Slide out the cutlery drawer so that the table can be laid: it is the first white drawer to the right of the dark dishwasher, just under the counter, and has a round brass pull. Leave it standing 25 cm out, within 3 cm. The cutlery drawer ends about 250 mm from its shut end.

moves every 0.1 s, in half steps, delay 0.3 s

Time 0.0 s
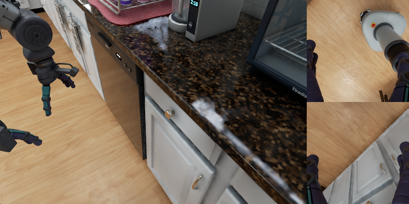C545 R450569284500600500521500598083t500450596i508549597m492549597e413511244 L444586338500600500479500402083t500550596i508451597m492451597e413503313

hold
L509504501503496495500t500496500i500504500m500504500
L525514502506492487500t500493500i500507500m500507500
L541522502508490479500t500490500i500510500m500510500
L554528501510486473500t500489500i500510500m500510500
L558532501512484470500t500491500i500510500m500510500
L560532502515482469500t500494500i500504500m500504500
L559532504515482469500i500500499m500500499
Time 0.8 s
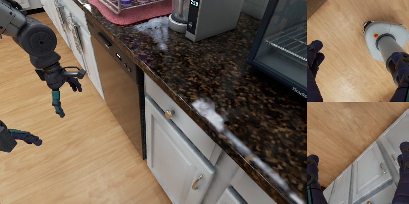C545 R450569284500600500521500598083t500450596i508549597m492549597e413511244 L450589338511599505485507401071t500541596i508459597m492459597e416504314

L561532505513482468500t500496501i500507500m500507500
L561534505513484468500t500505500i500501500m500501500
L561534505514484466500t500502499i500501500m500501500
L561532505514482466500t500498499i500502500m500502500
L562532506513482468500t500485499i500511500m500511500
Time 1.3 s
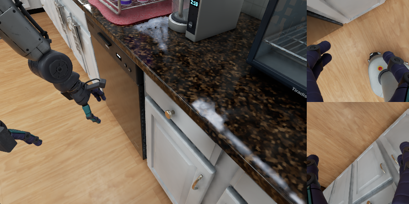C545 R450569284500600500521500598083t500450596i508549597m492549597e413511244 L467598339536591521506520402054t500533597i508468597m492468597e427508323

L561532508513484468500t500498500i500499500m500499500
L560534510513484468500i500497500m500497500
L560534510515484469500
L559534511515482469500
L557534515513484468500
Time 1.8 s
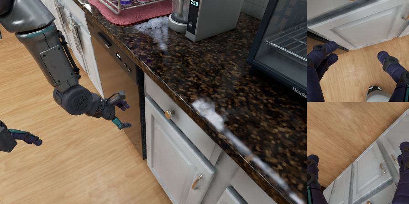C545 R450569284500600500521500598083t500450596i508549597m492549597e413511244 L484607341556574538528527408046t500529596i508472597m492472597e442521330

L553532517512484470500
L541526517510488476500
L528516513508492484500
L514508509504496490500
hold
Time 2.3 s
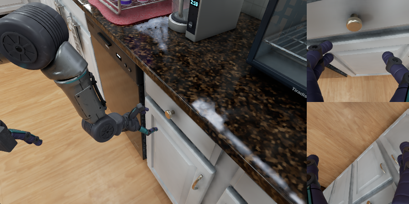C545 R450569284500600500521500598083t500450596i508549597m492549597e413511244 L499616345566551555549527417054t500533596i508468597m492468597e452540325

hold
L501500503t500499500
L510506514t500495500i500504500m500504500
L522512526i500505500m500505500
L532516535
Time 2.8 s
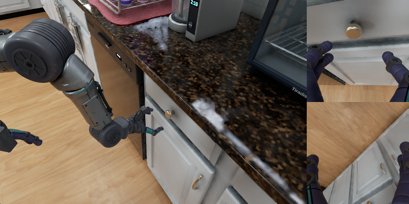C545 R450569284500600500521500598083t500450596i508549597m492549597e413511244 L502617347567545558553526419054t500533596i508468597m492468597e454546325

L538520541502498501500i500505500m500505500
L537522540t500499500i500505500m500505500
L532520535500500500500t500498500i500505500m500505500
L524516525t500496500i500505500m500505500
L516510515t500495500i500505500m500505500
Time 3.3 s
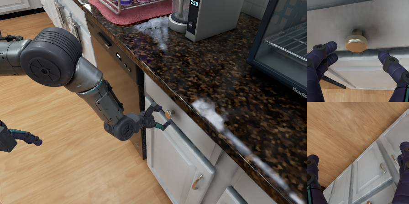C545 R450569284500600500521500598083t500450596i508549597m492549597e413511244 L510622356567545559554526420042t500528596i508474597m492474597e455554330

L508504505t500495500i500505500m500505500
Lt500495500i500505500m500505500
L500500500t500495500i500505500m500505500
Lt500495500i500505500m500505500
Lt500494500i500506500m500506500
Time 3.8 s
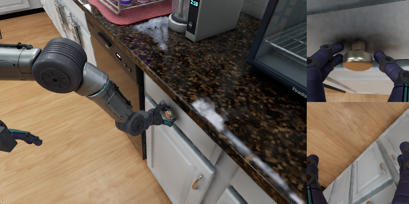C545 R450569284500600500521500598083t500450596i508549597m492549597e413511244 L514625360567545559553526420029t500522596i508481597m492481597e455558332

Lt500494500i500506500m500506500
Lt500496500i500506500m500501500
Lt500500499i500506499m500500499
Lt500498499i500502499m500503499
Lt500486495i500509497m500513496
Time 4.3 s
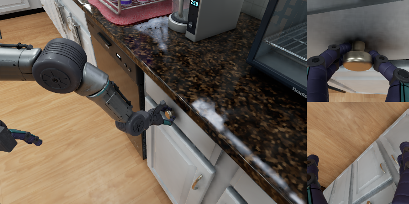C545 R450569284500600500521500598083t500450596i508549597m492549597e413511244 L514625360567545559553526420018t500516597i508488597m492486598e455558332

Lt500475487i500517491m500521491
Lt500470481i500523487m500525487
Li500522487
Lt500473482
Li500522487m500516491
Li500522488
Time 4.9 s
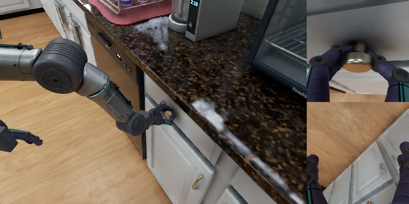C545 R450569284500600500521500598083t500450596i508549597m492549597e413511244 L515625360567545559554526420011t500513595i508491596m492489597e455559332

L495498497i500521489m500519489
L486498491
L475498484
L456498472
L436498459
L424498452
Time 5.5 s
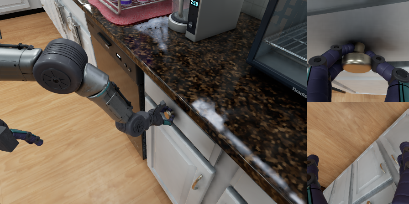C545 R450570284500600500521500598083t500450596i508549597m492549597e413511244 L514625359567545560554526420009t500512595i508491596m492493596e455558332

L422498448
L418498446
L417498445
L415498447
L418498446
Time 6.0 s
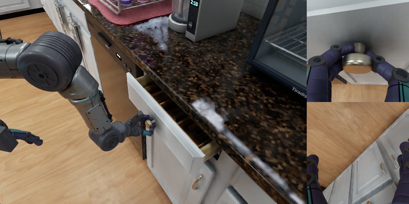C545 R450569284500600500521500598083t500450596i508549597m492549597e413511244 L497625348567545560554526420008t500512595i508491595m492494596e455552326

L418498446
L420498447
L428498452
L446498466e496510483
L471498482e503510507
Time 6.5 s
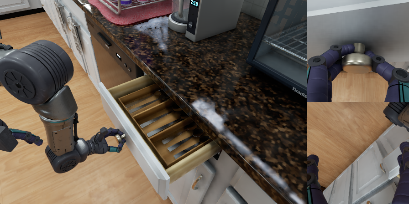C545 R450569284500600500521500598083t500450596i508549597m492549597e413511244 L475625334567545560554526420009t500512595i508491595m492493596e453550316

L480498487
L479498484e501510503
L481498485
L490498494
L497498498
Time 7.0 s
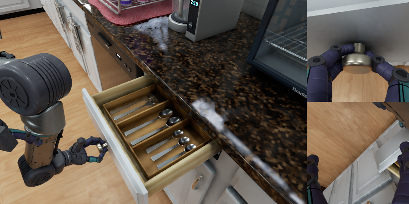C545 R450569284500600500521500598083t500450596i508549597m492549597e414511244 L464625327567545560554526420008t500512595i508491594m492493596e453553312

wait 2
L497498498t500486493i500511496m500510495e501502506
Lt500499500i500501500m500501500e504502512
L497498498t500501500i500500501m500499500
Li500499500
Lt500500499i500499500m500500499
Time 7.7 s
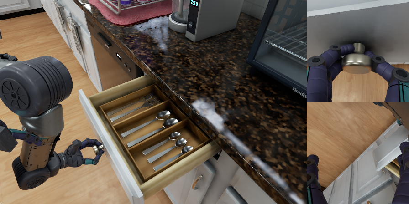C545 R450569284500600500521500598083t500450596i508549597m492549597e413511244 L462625326567545560554526420008t500512595i508491595m492494596e453555313

Lm500500499
Lt500504499i500495500m500496499
L497498498t500510500i500488501m500487499
L493494493499500502500t500515500i500485501m500481499
L486490489498500503500t500514501i500485501m500478498
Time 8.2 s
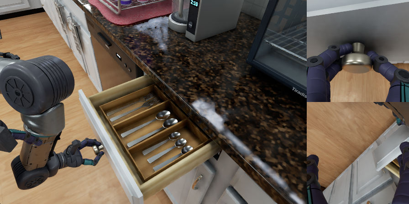C545 R450569284500600500521500598083t500450596i508549597m492549597e414511244 L462625326567545559553526420015t500515595i508488595m492489596e453555314

L477482481495500504500t500512501i500487501m500483500e501488506
L469474474494500506500t500511501i500488501m500489501e504492517
L465468469493500507500t500511500i500488500m500492501e504490519
L464464468493500507500t500511500i500488500m500492501e501488510
L464462468493502507500t500509501i500488500m500491501e500488507
